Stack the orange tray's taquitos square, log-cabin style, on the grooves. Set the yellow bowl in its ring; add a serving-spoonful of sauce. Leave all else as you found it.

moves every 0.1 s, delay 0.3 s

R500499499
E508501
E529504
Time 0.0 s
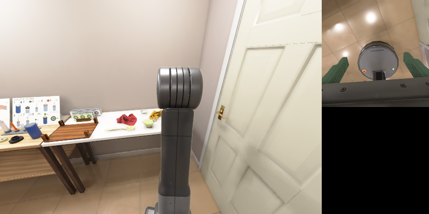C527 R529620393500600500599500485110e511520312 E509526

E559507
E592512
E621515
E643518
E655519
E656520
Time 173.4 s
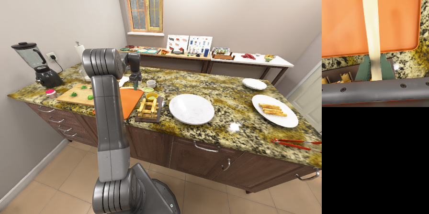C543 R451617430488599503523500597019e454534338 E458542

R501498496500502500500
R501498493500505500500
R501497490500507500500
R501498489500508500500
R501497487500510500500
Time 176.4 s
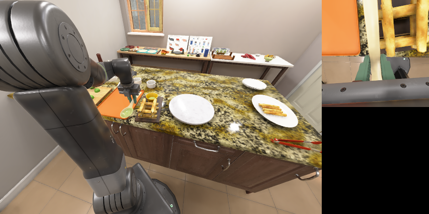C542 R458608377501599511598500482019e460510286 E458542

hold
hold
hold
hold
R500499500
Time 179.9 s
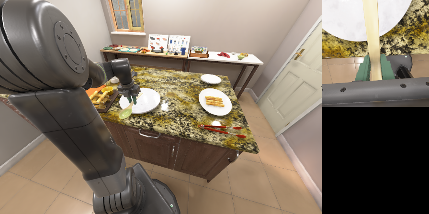C542 R458607376502599510598500478019e464510285 E458542

B436457500
B436457500
B436457500
B436457499
B437457499
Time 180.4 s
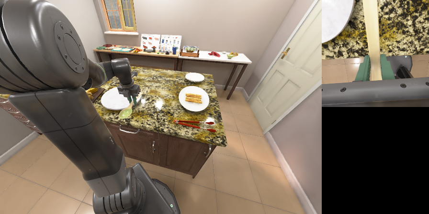C542 R458607376502599510598500478019e464510285 E458542

B438458500
B439459500
B440460500
B442461499
B444462499
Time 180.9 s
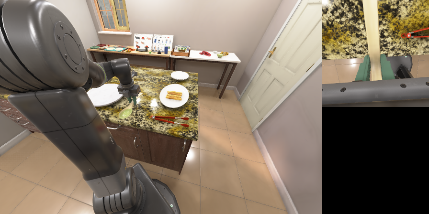C542 R458607376502599510598500478019e463510285 E458542

B445463499
B447464500
B449465500
B452467500
B454469500
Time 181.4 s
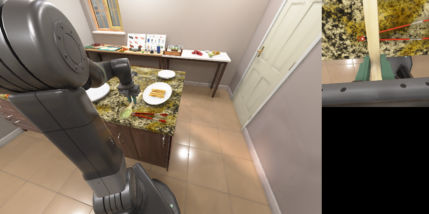C542 R458607376502599510598500478019e463510285 E458542

B457471500
B460473499
B463475499
B465477500
B468479500
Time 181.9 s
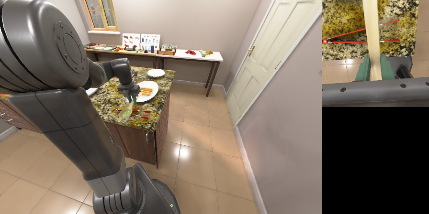C542 R458607376502599510598500478019e462510285 E458542

B472481500
B476483500
B479486500
B483488500
B486491500
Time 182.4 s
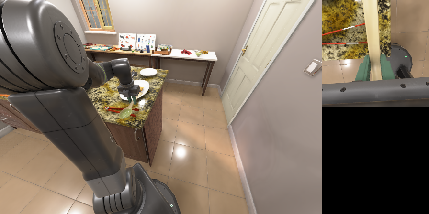C542 R458607376502599510598500478019e461510286 E458542

B490493500
B493495499
hold
B498496500
B497488501
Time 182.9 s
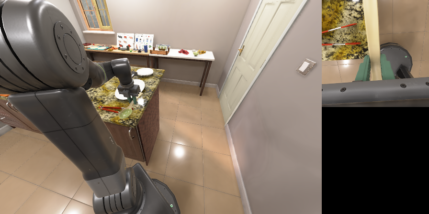C542 R458607376502599510598500478019e460510286 E458542

B495476500
B492465500
B490456500
B488449500
B486443499
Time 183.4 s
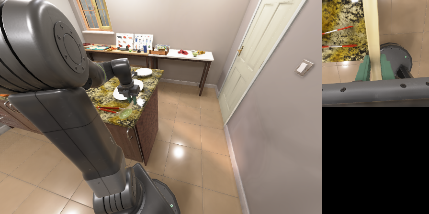C542 R458607376502599510598500478019e462510287 E458542

B485438500
B485434500
B485433500
B485434499
B485437500
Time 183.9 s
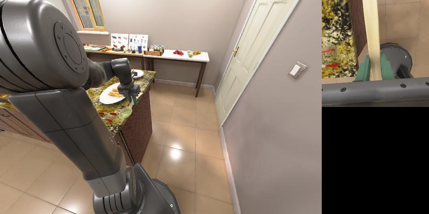C542 R458607376502599510598500478019e463510288 E458542

B486441500
B487447500
B489454499
B491463500
B494473500
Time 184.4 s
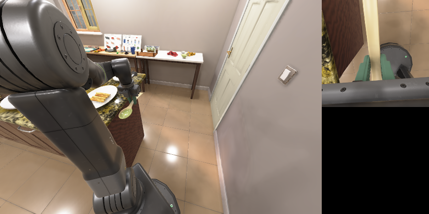C542 R458607376502599510598500478019e462510287 E458542

B497483500
hold
B502496500
B505494500
B509488500
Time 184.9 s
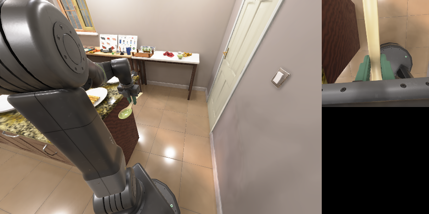C542 R458607375502599510598500478019e459510285 E458542

B513482500
B517477500
B521472500
B524468500
B527464500
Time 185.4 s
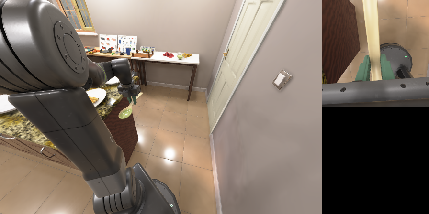C542 R458607376502599510598500478019e460510288 E458542

B530461500
B532457500
B535454500
B537450500
B540448500
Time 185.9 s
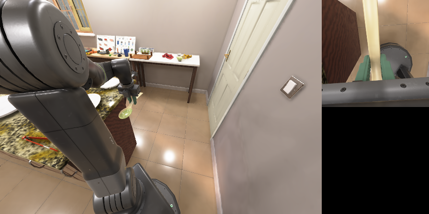C542 R458607376502599510598500478019e460510289 E458542

B542445500
B543443500
B544442500
B544441500
B545440500
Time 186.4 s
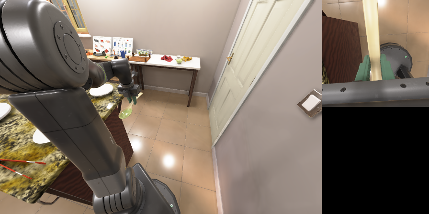C542 R458607376502599510598500478019e461510290 E458542

B545440500
B546440500
B545441500
B544442500
B543443500
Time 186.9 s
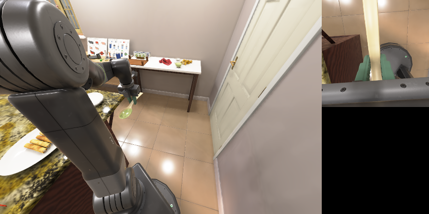C542 R458607376502599510598500478019e460510290 E458542

B541445500
B540447500
B538450500
B536453500
B533457500
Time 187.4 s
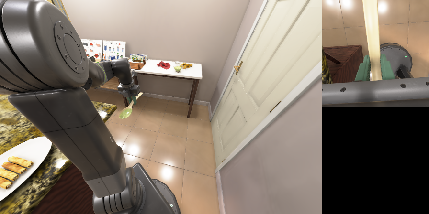C542 R458607376502599510598500478019e460510289 E458542

B530460500
B527464500
B524468500
B521472500
B517477500
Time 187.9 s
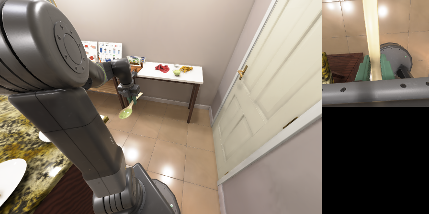C542 R458607376502599510598500478019e460510288 E458542

B514482500
B510487500
B506492500
R500499498 B503496500
B502497500
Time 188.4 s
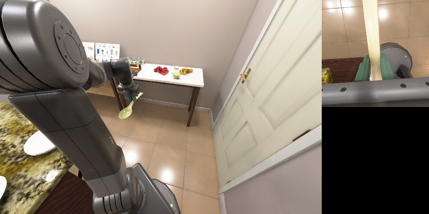C542 R458607375502599510598500478019e460510286 E458542

B505494500
B509488500
B513483500
B517478500
B520473500
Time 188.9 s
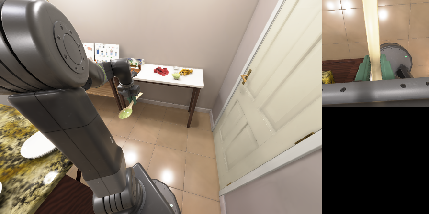C542 R458607376502599511598500478019e460510287 E458542

B524469500
B527465500
B530461499
B532457499
B535454499
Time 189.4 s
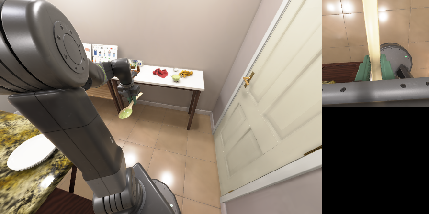C542 R458607376502599510598500478019e460510288 E458542

B537451500
B540448500
B541446500
B543444499
B544442499
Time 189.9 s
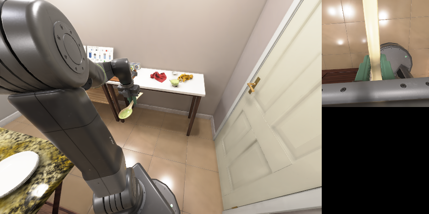C542 R458607376502599510598500478019e461510289 E458542

B545441499
B545440500
B546440500
B546440500
B545441499
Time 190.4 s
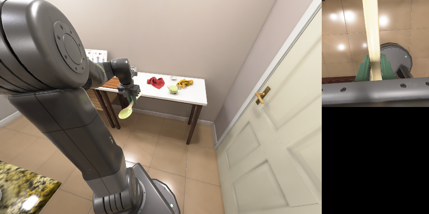C542 R458607376502599510598500478019e461510290 E458542

B544442499
B543443499
B542445500
B540447500
B538449499
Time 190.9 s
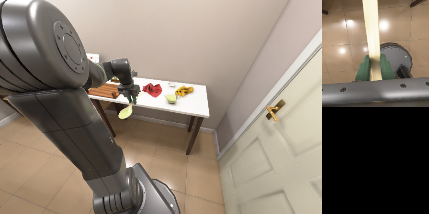C542 R458607376502599510598500478019e460510289 E458542

B536452499
B534456500
B531460500
B528463499
B525467499
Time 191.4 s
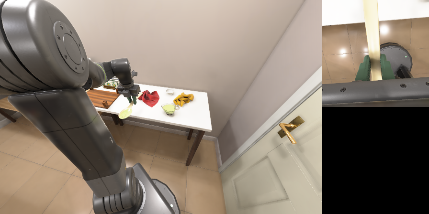C542 R458607375502599510598500478019e460510288 E458542

B522472500
B518476500
B514481500
B511486500
B507491500
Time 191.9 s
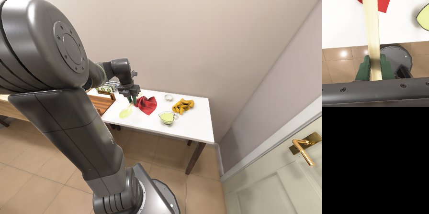C543 R458607375502599510598500478019e460510287 E458542

B503496500
hold
hold
hold
hold
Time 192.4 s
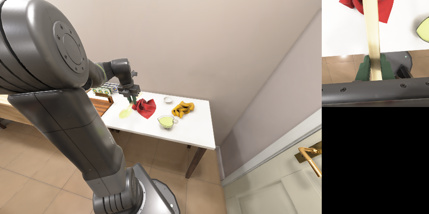C542 R458607375502599510598500478019e460510285 E458542

R500500500500498500500
R499501500500496500500
R499502500500494500500
R498503501501492500500
R498505501501490500500
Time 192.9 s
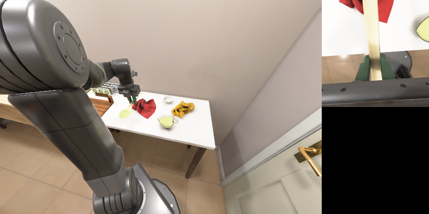C542 R458607376502599510598500480019e460510286 E458542

R498506501501487500500
R498506502501485501500
R497507503501483501500
R497508503501481500500
R496508503501480500500
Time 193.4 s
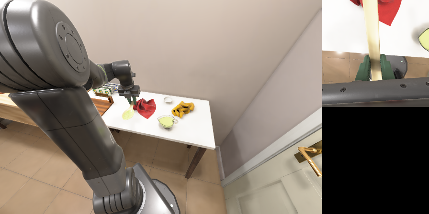C542 R457610377500599512600501499019e460510287 E458542

R496509503501480501500
R497509503501480501500
R497509503501480500500
R497509503501480500500
R496510503501480500500
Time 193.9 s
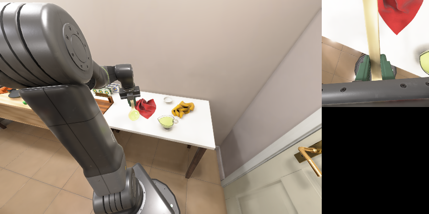C542 R456615379494599512594502534019e459511291 E458542

R497511502501479501500
R497511502501479501500
R497512502501480500500
R497513503501480500500
R497514502501480501500
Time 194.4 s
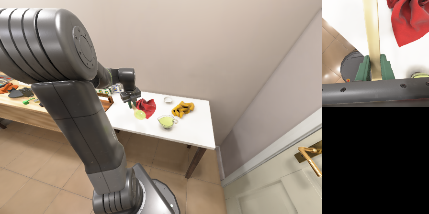C542 R454620380489599510575502566019e459512297 E458542

R497516502501480501500
R497517502501481500500
R497519502501483500500
R497521502501485500500
R498525500501489500500
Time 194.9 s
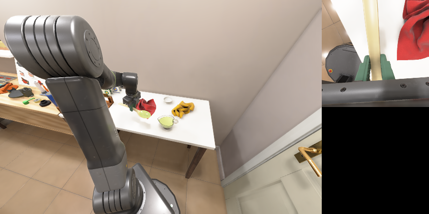C542 R452628382485599507546501589019e457515305 E458542

R499527500500493500500
R500528499500496500500
R500528499
R500527499
R500525499
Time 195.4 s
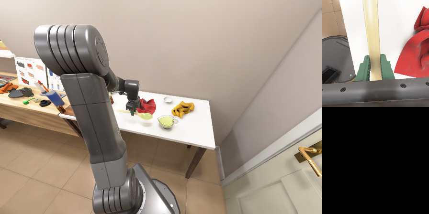C542 R452641383483599504526500597019e456519315 E458542

R500521499
R500516499
R500512499
R500509498
R500505498
